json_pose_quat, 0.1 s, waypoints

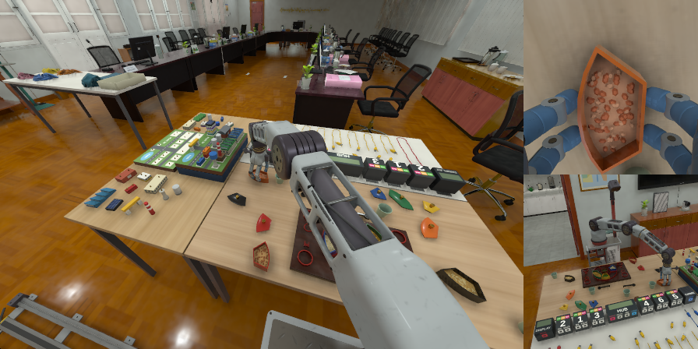R 915 403 33, -1 0 -100, 97 -23 0, 53, tips 18 -33 147, 18 35 146, -18 35 147, -18 -34 147. Base. Head 15 42. Camera 258 212 654, 71 19 -67, 26 -97 0
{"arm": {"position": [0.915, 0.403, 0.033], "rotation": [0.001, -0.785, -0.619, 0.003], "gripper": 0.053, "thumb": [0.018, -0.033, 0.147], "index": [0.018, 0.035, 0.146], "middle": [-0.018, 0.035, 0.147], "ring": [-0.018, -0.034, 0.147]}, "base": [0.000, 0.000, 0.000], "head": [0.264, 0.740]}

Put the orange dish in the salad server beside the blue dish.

{"arm": {"position": [0.884, 0.364, 0.073], "rotation": [-0.002, -0.787, -0.617, 0.003], "gripper": 0.036, "thumb": [0.018, -0.020, 0.144], "index": [0.018, 0.017, 0.142], "middle": [-0.018, 0.017, 0.142], "ring": [-0.018, -0.017, 0.143]}, "base": [0.000, 0.000, 0.001], "head": [0.276, 0.724]}
